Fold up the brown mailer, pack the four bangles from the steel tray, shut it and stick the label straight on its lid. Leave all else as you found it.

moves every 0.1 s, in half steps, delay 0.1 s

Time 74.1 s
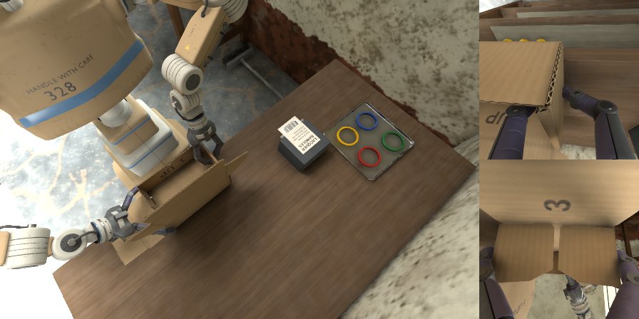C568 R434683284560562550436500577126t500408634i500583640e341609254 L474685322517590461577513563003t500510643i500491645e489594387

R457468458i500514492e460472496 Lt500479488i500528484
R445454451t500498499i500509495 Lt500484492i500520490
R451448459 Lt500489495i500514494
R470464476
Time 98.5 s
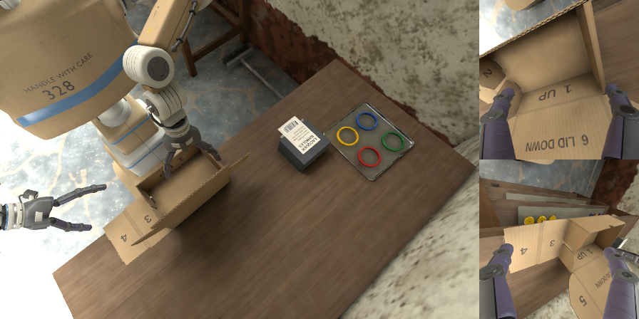C568 R396665279561576524548441565126t500426646i500573647e299606258 L464661308505596473594504534126t500574646i500427647e475578377

R495506503505502497500t500513501i500488500 L497504500t500488500i500511500
R489518504508502493500t500514500 L494510495t500487500
R483534505513504490500t500511500i500489500 L487518490498502499500t500489500i500510500
R479544504517506485500t500507499i500489499 L486522486498504499500t500493500i500510499
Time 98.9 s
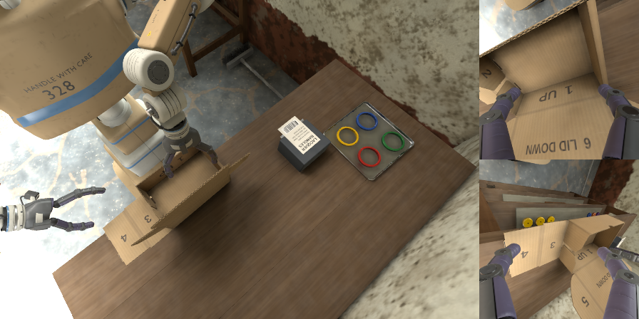C568 R395669279564572527547436561106t500439646i500561647e295608260 L463664307505596473594504533107t500562646i500438647e475580375

R478548503518508484500t500505500i500489500 L488526486500504500500t500495500i500510500
R476548501518508484500t500505500i500489500 L490530487500504500500t500495500i500511500
R478548503518508484500t500506500i500488500 L495532491498504499500t500494500i500511500
R476548504518508484500t500507500i500488500 L497534495498504499500t500493500i500511497
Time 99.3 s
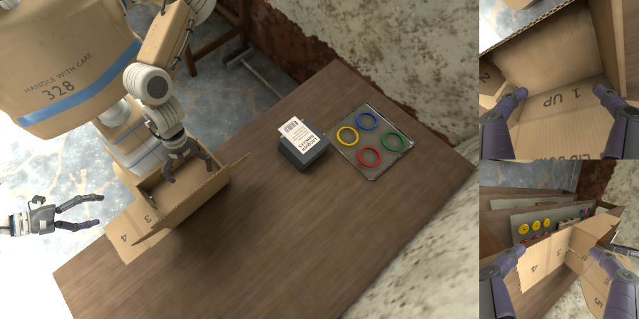C568 R391678279572562532542425551088t500445646i500550647e290612264 L461669304505596473595504531090t500555646i500449647e473583373

R476548504518508484500t500508500i500488500 L501534496498504499500t500493500i500511492
R476548504518508484500t500508500i500488500 L504534498499504502500t500492500i500513485e499520492
R476550504518508484500t500508500i500488500 L506534499t500492497i500512487
R479548504518508484500t500508500i500489500 L506534502497504500500t500492493i500510492
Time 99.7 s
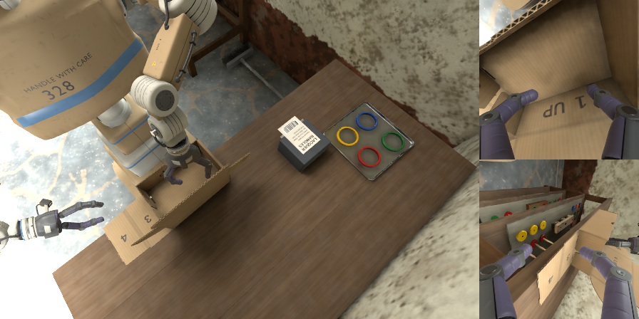C568 R386688279580549535536415538064t500455646i500535647e287616266 L461677302504596472596504528064t500546646i500466636e473587370

R478550503518508484500t500508500i500495500 L506536502t500492490i500510497
R479546504517506485500t500512500i500496500e526538493 L506532502497504500500t500488487i500512499
R482538503514506488500t500512500 L504526501t500490491i500512500
R486526504510504490500t500503499i500492498 L503518500t500493495i500512500
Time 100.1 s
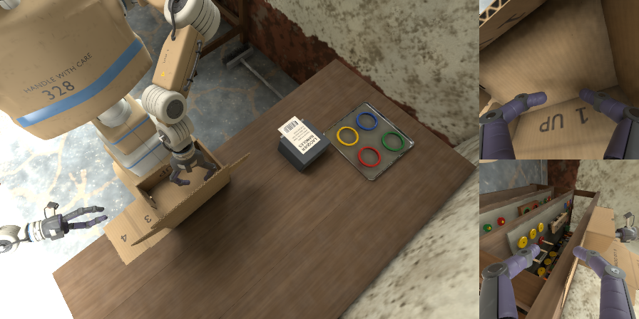C568 R382699280587534536527407524041t500469646i500527647e291624265 L462685302503596471597505526034t500531632i500480631e474593370

R492514504t500512496i500479493 L500510503t500495498i500505500
Rt500505499i500494499 Lt500495499i500505499
Rt500513498i500489497 Lt500495500i500503500
Rt500497502i500512504 Lt500486500
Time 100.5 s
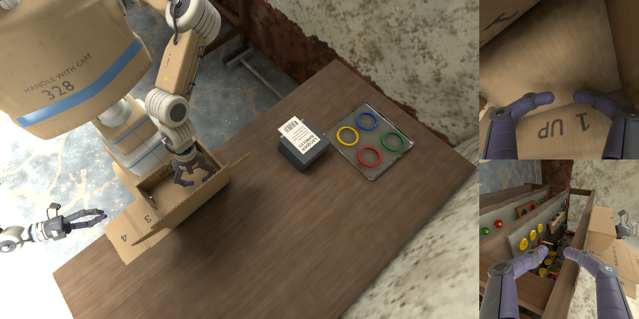C568 R381701280588531536525406521021t500477644i500515644e292627265 L462686302503596471597505525022t500525630i500487631e474594370

Lt500495500i500501500
Lt500495497i500509495
Lt500497500i500501500
R500496503i500502500 Li500499501
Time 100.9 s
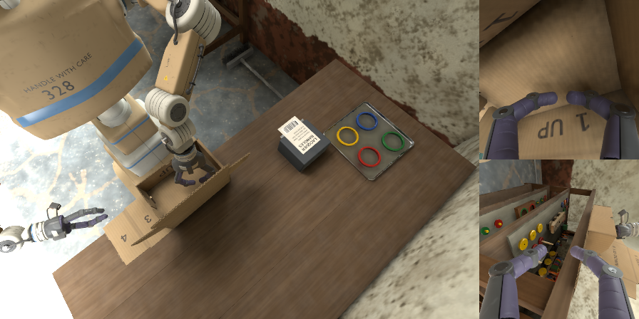C568 R381701280588531536525406522034t500474646i500525647e292627265 L462686302503596471597505525006t500516629i500493629e474594370

Lt500496501i500496502
Lt500496497i500506496
Lt500498500i500499500
Li500498501
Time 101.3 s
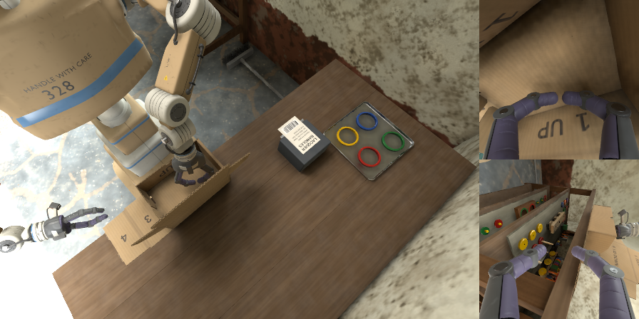C568 R381701280588531536525406522035t500474646i500526647e292627265 L462686302503596471597505525002t500511628i500493628e474594370

R503502500501500498500 L500502503
R508512493502500497500 L502510501
R517522485504502495500 L502518501500502500500
R524530476505502494500 L502520501
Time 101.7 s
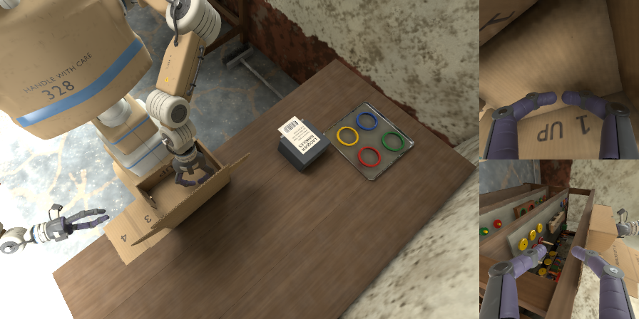C568 R383703278589529536523405520035t500474646i500526647e295630265 L463689302503596471597505525006t500511630i500489630e474596369

R530528472505500494500 L500520503
R532520469504500495500 L499518504
R531506468 L500514503
R531498468 L500512503
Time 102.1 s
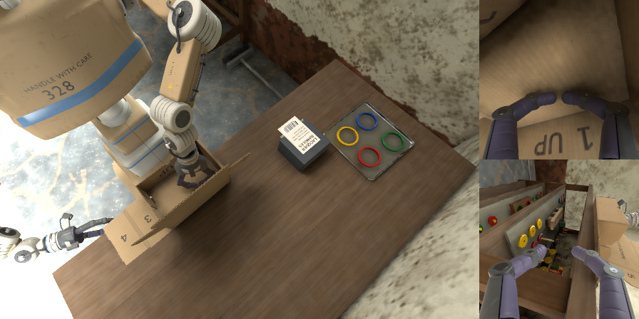C568 R389708271589525537520403517035t500474646i500526647e302638265 L463692302503596471597505525005t500511629i500489630e474598369

R526486474 L498514503
R515470484496502505500 Lt500501502
R508452493491502511500 Lt500502502
R504434501486500514500 Lt500499501i500504499
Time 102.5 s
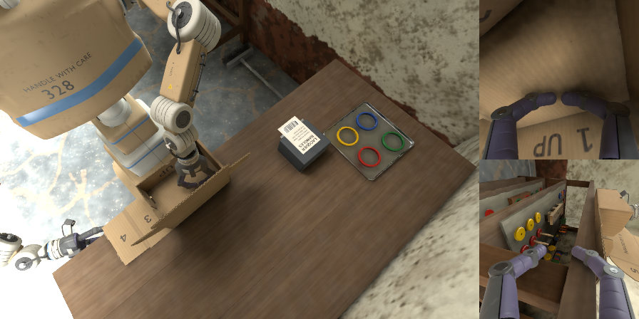C568 R392703268589529536523405519034t500474646i500525646e302633263 L463693301503596471597504525005t500511628i500489629e474599368

R509424505482500519500 Lt500496499i500508496
R515416510480500522500i500503500 Lt500493498i500512494
R526416513478498524500i500504501 Lt500495499i500508496
R535420510477498523500 Lt500498501i500504499
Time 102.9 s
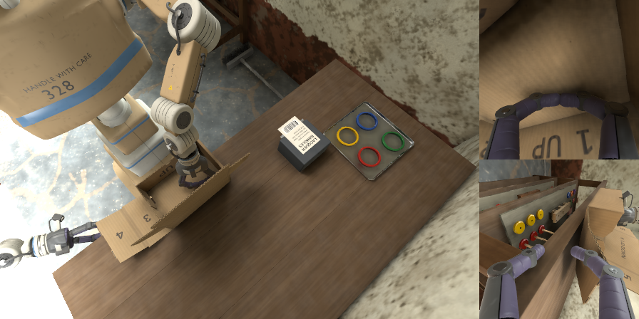C568 R395690269583546532538412530048t500460648i500525646e295619261 L463693301503596471597504525000t500507625i500495626e474599368

R546418503475498521500t500515498i500502501e513454487 Lt500500503i500501501
R552422496474500520500t500516497i500502500e531458481 Lt500501503i500499502
R563426491475500516500t500516497 Li500498502
R557444509483498515500t500505499 Lt500502503i500497502
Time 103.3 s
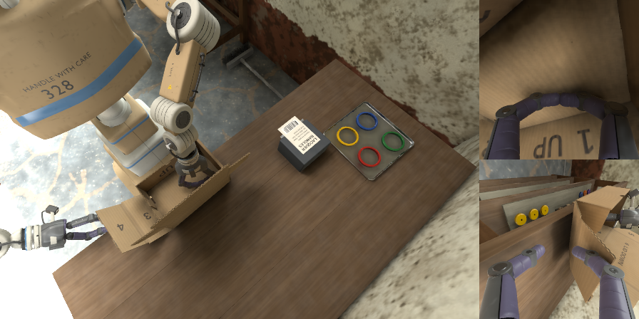C568 R402678269575561525549423541035t500475646i500526647e297612260 L463693301503596471597505525000t500507626i500495627e474599368

R553450520490500510500t500497501
R554456528495500503500 Lt500503504i500497503
R555462534t500497501
R557466538495500503500i500501500 Li500497503
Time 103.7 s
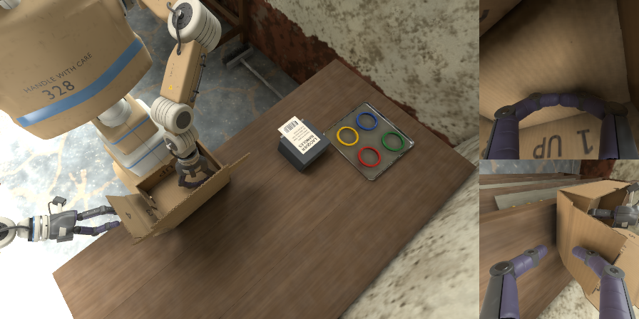C568 R413669273572566521553428546035t500475646i500526647e308607255 L463693301503596471597505525000t500507626i500494627e474599368

R559472542493500509500 Lt500504504
R560480543487500513500e600462493 Li500496503
R558494543482500519500
R552512541476502524500
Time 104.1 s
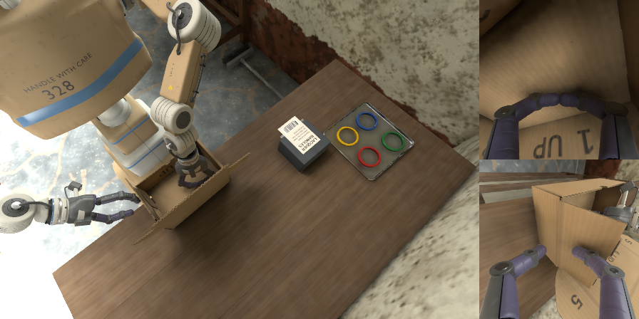C568 R426665281565574516559437551035t500474646i500525646e330600253 L463693301503596471597505525000t500508626i500493627e474599368

R539526534472502529500i500502501
R526536526466502529500
R513540516465502531500i500504502
R504544514464504533500 Lt500503504i500497503
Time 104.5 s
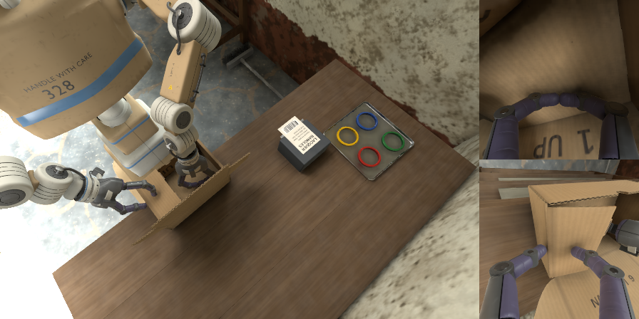C568 R432671286549587498569462561035t500474646i500526646e355593259 L463693301503596471597505525000t500508626i500493627e474599368

R503548512462504531500e619482572
R500554513462502531500
R498550512466502527500
R497544510473500522500i500498500
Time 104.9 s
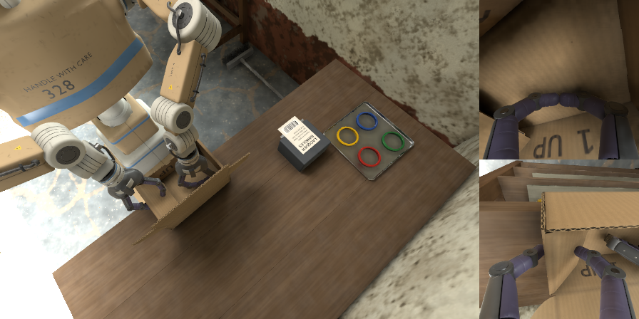C568 R432681288531592474575493566040t500473646i500529647e377591274 L463693301503596471597505525000t500508626i500493627e474599368

R496530505483500515500i500497500
R496516502491500508500
Ri500496499
hold
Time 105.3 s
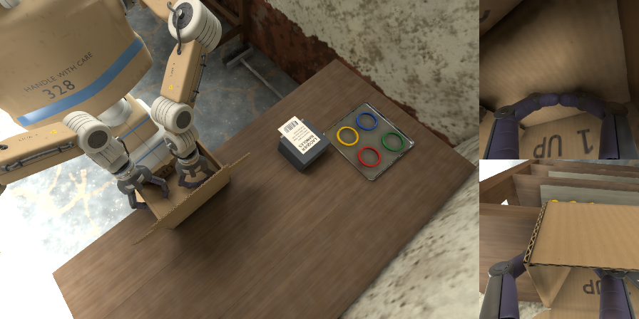C568 R432685288525591467575504566038t500473646i500528647e383593280 L463693301503596471597505525000t500508626i500493627e474599368

Rt500502499i500497499
Ri500497499
hold
R496498499502500497500t500511497i500483495
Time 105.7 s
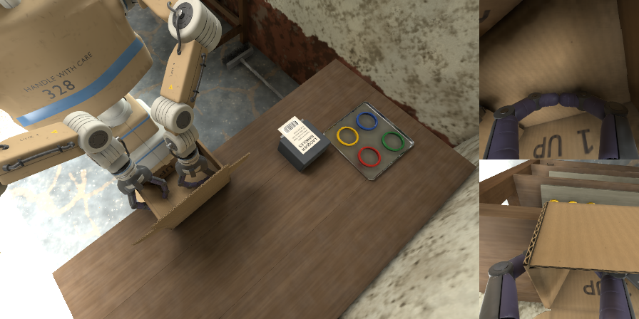C568 R432685288525591467575504566037t500473646i500527647e383593280 L463693301503596471597505525000t500508626i500493627e474599368

R492498497508500493500t500523491i500466486
R489498494510500490500t500533484i500454474 Li500497503
R489496494512500489500i500464479
R488494496511500486500t500531484i500463478
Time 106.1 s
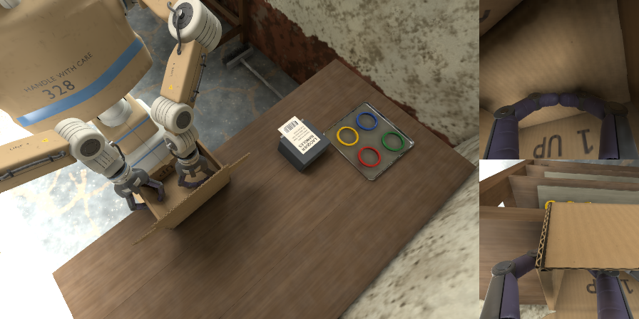C568 R430686286530591472575495566010t500484643i500511642e378594274 L463693302503596471597505525000t500507626i500493627e474599368

R491492495511500486500t500528486i500468481
R492492497507500491500i500472484
R496492499504500495500t500525487i500470482
Rt500525487i500467479
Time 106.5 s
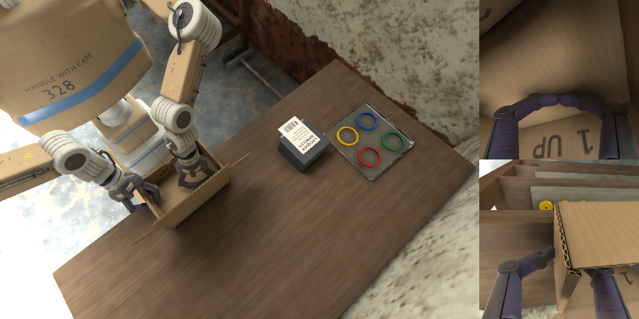C568 R429686286536591477575487565003t500489642i500509643e373595269 L463693302503596471597505525000t500508626i500493627e474599368

Rt500525486i500466478
hold
Rt500526485i500465477
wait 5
L498496503
L498480503t500504504i500496503
Rt500524486i500468479 L494450498496508499500t500505503i500495502
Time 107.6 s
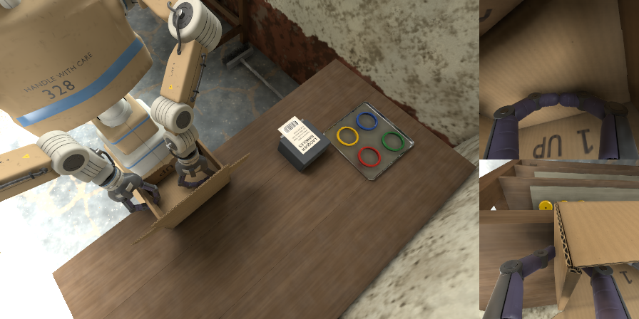C568 R429685286536590478575486565002t500489644i500509644e372595268 L463692302503596471597505525001t500509628i500491629e474598369

Rt500525485i500467478 L487422490490516500500
Rt500520489i500473484 L477410477487526500500
Rt500515493i500481490 L466410463483532499500t500501500e493450509
Rt500510496i500487495 L450432444481532498500
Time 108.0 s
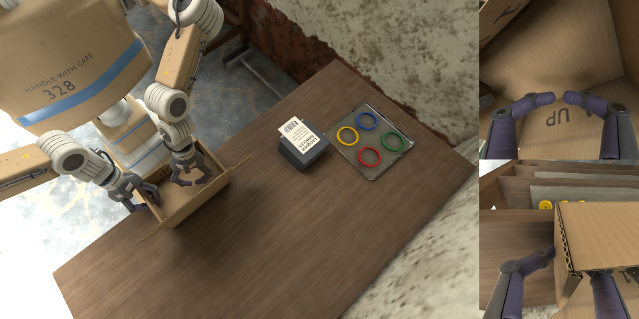C568 R429685286536590478575486565003t500489644i500509644e372595268 L460678298499593464599506511009t500513630i500487630e475588371

L435458430483526499500
Rt500511495 L429474423483522499500
Rt500513494i500484493 L430480424483520499500
R499498502 L440482437484518500500
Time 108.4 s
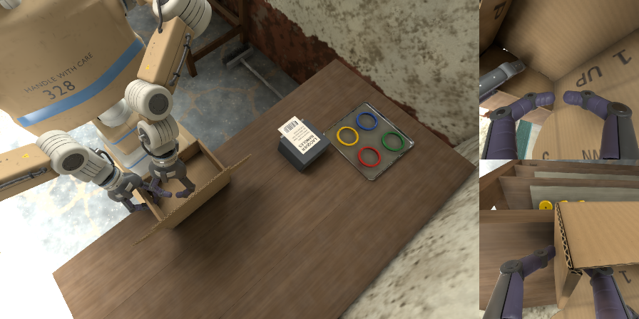C568 R429685286536590478575486565004t500489644i500510645e372595268 L449670285493589455600505494010t500513630i500487630e468588367

L455486457487512500500
L478492480493506499500
L492496494
hold
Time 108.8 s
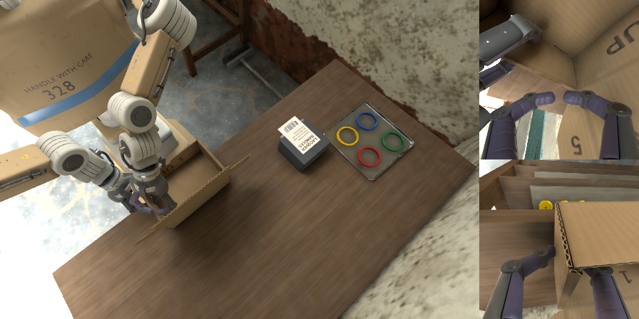C568 R429685285536590478575486565004t500489644i500510645e372595268 L439667275489585449599504485010t500513630i500487630e462590362

hold
Rt500512495i500485493 L496504505500502500500t500495500i500505500
Rt500511495i500486494 L493510505
Rt500510496i500487495 L493514505500502500500t500495500i500505500
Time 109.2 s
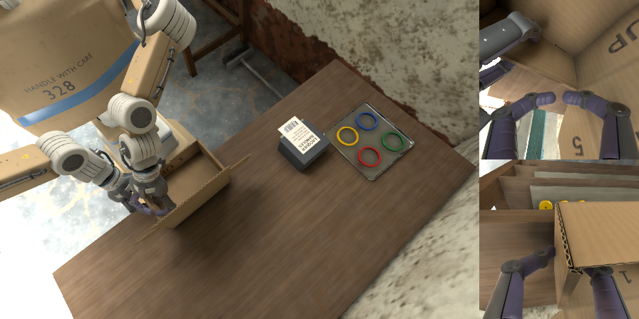C568 R429685285536590478575486565004t500489644i500510645e372595268 L438669275488585449599504483003t500510630i500490630e461591361

Ri500488495 L496514505500502500500t500496500i500505500
Rt500509496 L496512505t500497500i500504500
Ri500489496 L499510504t500500499i500502499
R500498503 L499508504t500499499i500504498
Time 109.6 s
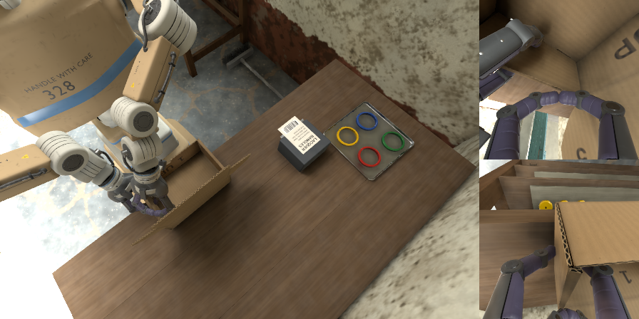C568 R429685285536590478575486565004t500489645i500510645e372595268 L438671275488585450598504482000t500507630i500493631e461592361

R500502503 L500508503t500498499
R500504503 L500512503t500496498i500507496
R500504503 L500516503t500491495i500514491
R502506501t500511496i500485494 L500522503t500487492i500520486
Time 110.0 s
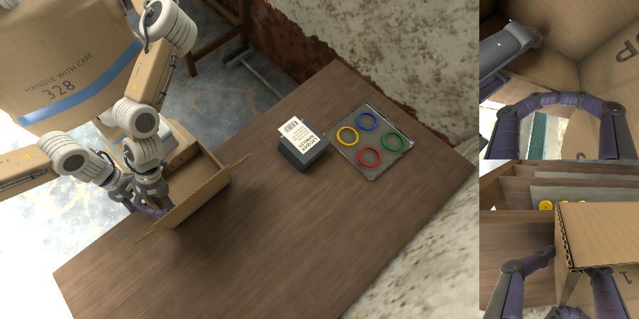C568 R429686285536590477575486565004t500489644i500510645e372595268 L438673275488585449598504483000t500507628i500494629e462594361

R502508501t500513494i500482492 L499526504
Rt500515493i500479490 L496530505
Rt500517492i500476488 L498536506i500519489
Rt500519490i500474485 L498536506
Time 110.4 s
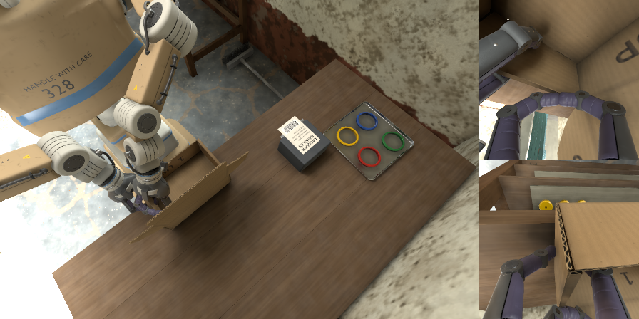C568 R429686285536590477575486565003t500490644i500510645e372596268 L438673275487585448598504483000t500506627i500495627e462594361

Rt500520489i500472484
Lt500489495
Rt500520490
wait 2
R502502501t500515493i500479489
R502498501t500511496i500484493
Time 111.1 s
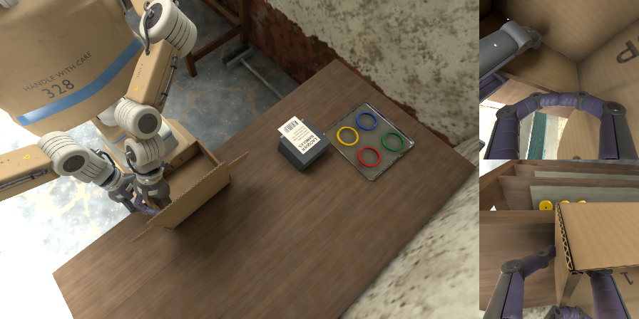C568 R429686285536590477575486565003t500490644i500510645e372596268 L438673275487585448598505483000t500506626i500495626e462595361

Rt500509497i500487495
Rt500508497i500490496
Rt500507498i500492497
Rt500506498i500493497
Rt500505498i500494498
Ri500495498
Rt500508497i500491496 L498530506i500518491
Rt500517492i500477488 L501514506t500495498i500511495e496498499
R502498501t500527484i500463475 L503494505501500498500t500506502i500497501
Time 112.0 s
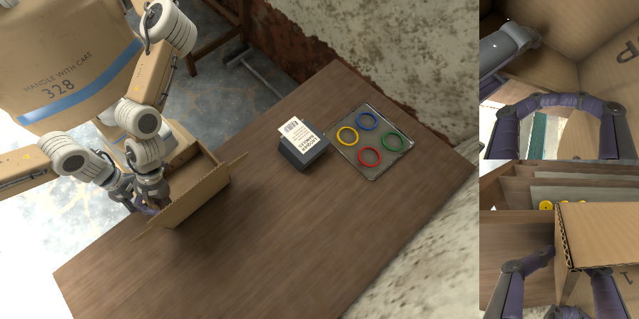C568 R429686285536590478575486565004t500489645i500510645e372596268 L438673275487585449598505483000t500506626i500495626e461594361

Rt500529482i500460472 L505474504t500514504i500486504
R500496503i500460471 L510454510500496500500t500514504i500485504
Rt500525485i500463475 L531450548507486501500t500509502
R499496504t500524486i500463476e505496504 L555456588517474504500
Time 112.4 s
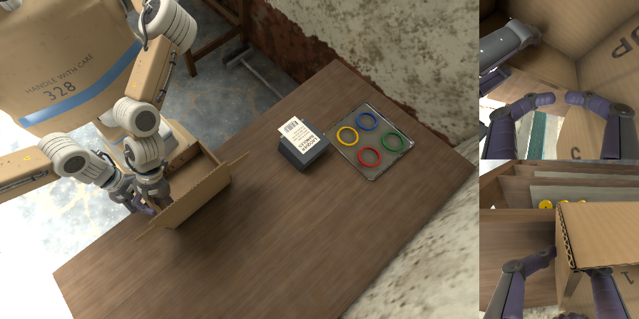C568 R430686285536591478575486565002t500491644i500510645e372596268 L439669275488585450599505484016t500518630i500485630e462591362

R507496501t500519490i500470483 L572462609521468506500
R516496492t500513494i500478490 L577464615523466506500
R526498487t500511495i500480491 L574468613522466507500i500499500
R533498481500502500500 L575470611519464508500e551468574
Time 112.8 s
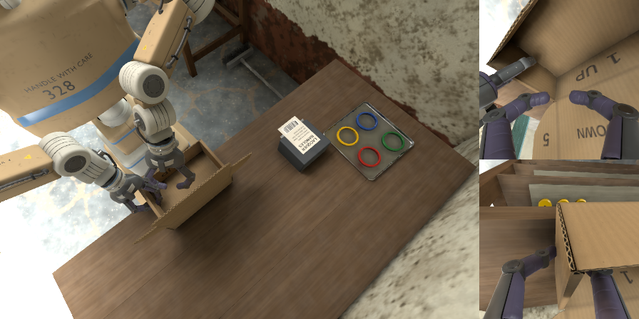C568 R431686285536591478575486565003t500491644i500511646e372595269 L453661294494591459600508505024t500521630i500480631e473581374

R537498479 L575476614514460508500e552474585
R537498479 L576480617509456507500e550482591
R538498482t500516492i500476487 L576480617508454509500e548490597
R536496480498502499500t500513494i500480490 L576478617508452509500e541492599
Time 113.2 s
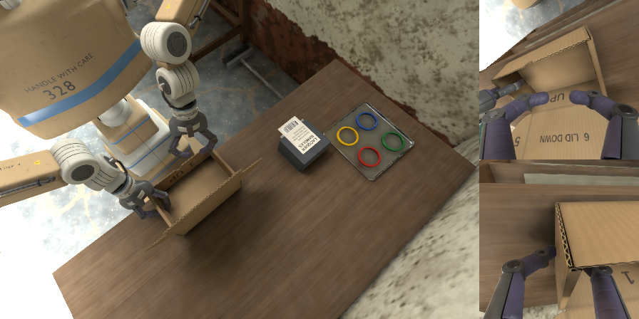C568 R440686279536591477575486564004t500490645i500510646e375596271 L470656320500594466592513536025t500521630i500480631e487575397

R528498484 L574480615508452509500e533496600
R520498488 L575480614507454508500e524500598
R511498493 L575480614507454508500
L576480617509452507500
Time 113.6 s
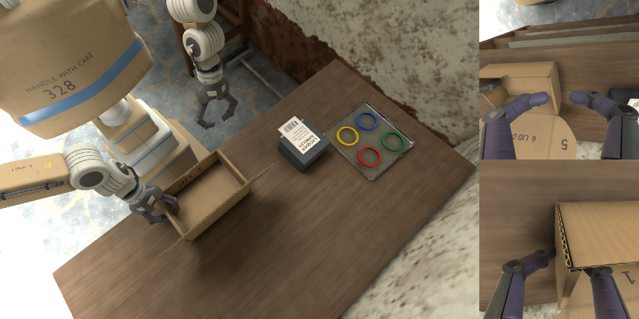C568 R446686276535591477576487564004t500490645i500510646e377597273 L487652343505595471575516564025t500521630i500479631e493575419

L575480614509454507500
L572480611507454508500e492498583
L557484592505462507500e489494562
L542486566505472504500
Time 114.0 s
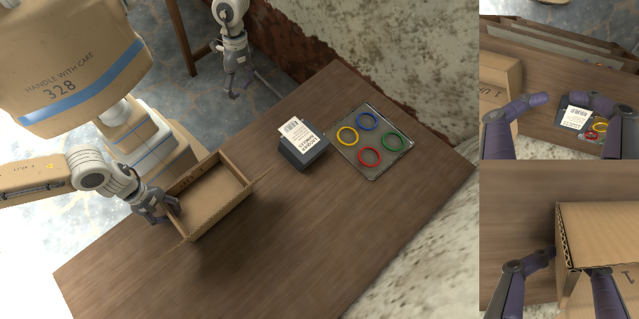C568 R446686276536590477576487564004t500490645i500510646e377597272 L502649365507597476550517585025t500521630i500479631e492575437

L521492535504484501500
L506496512503494500500
hold
hold
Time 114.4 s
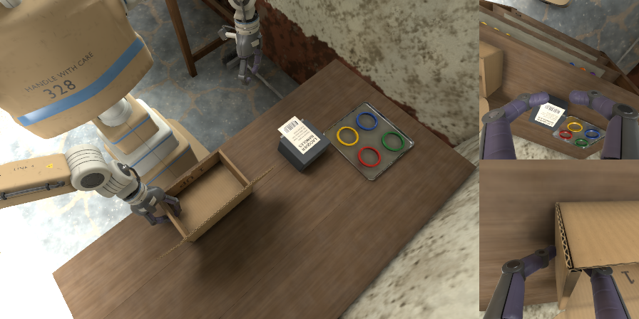C568 R446686276536590477576487564004t500490645i500510646e377597272 L507648372508597479541516590025t500521630i500479631e492576439

hold
hold
R494498501 L496496499
L494496498
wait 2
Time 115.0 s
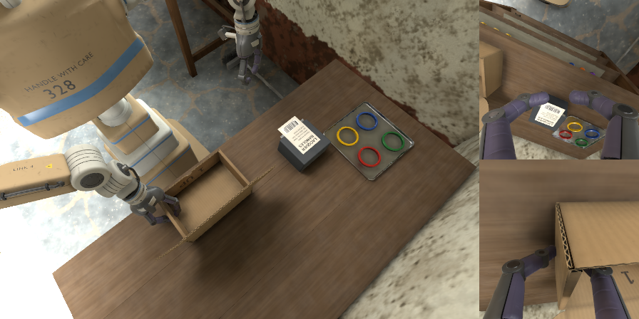C568 R446686276536590477576487564004t500490645i500510646e377597272 L506648372508597479541516590025t500521630i500479631e492576439

hold
Rt500506497i500489495 L502498507500502500500
R499498502t500501500i500499500 L506500515503504500500
Rt500498500i500502500 L511500524503506500500
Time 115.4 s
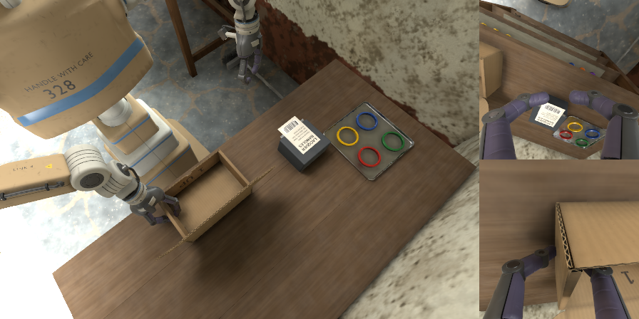C568 R446686276536590477576487564004t500490645i500511646e377597272 L507648372508597479542516589025t500521630i500479631e492576439

R499496502t500496500i500504500 L515502530503508500500
R499482504502500497500t500491500i500508500 L515502532503508500500
R501464506504500495500t500490500i500509500 L515502535504508501500
R499440504507500495500t500494501 L515502535506508499500
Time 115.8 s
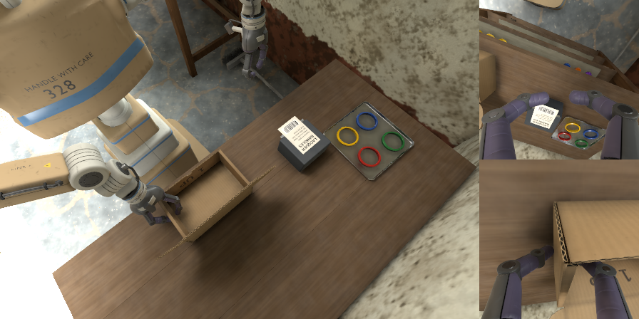C568 R446682277537590478576485564021t500481645i500518646e376595272 L511649380506598481548514587025t500521630i500479631e492578444

R496424502509500495500i500503501 L514502534504510498500
R494414495512500494500 L515502535504510498500
R487416490511496496500e461456484 L515502535503508500500
R464438484504478501500e447462476 L517502534504508501500
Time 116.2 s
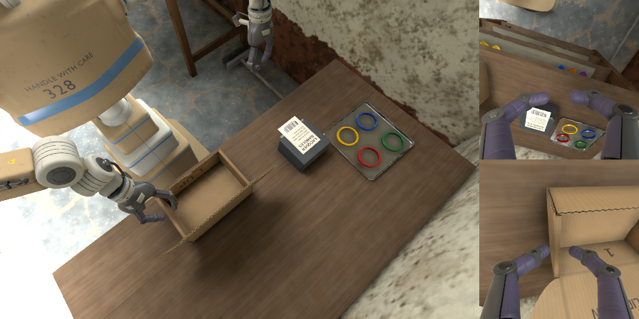C568 R446668277540590483575478563026t500479646i500522647e371589269 L514650386506598483553512584025t500521630i500479631e492580447

R441464478496460505500e434474468 L517502534506508499500
R426476471492450507500 L517502534506510499500
R423478472491448508500 L514502534504510498500
R423478472491448511500 L517502534503508500500
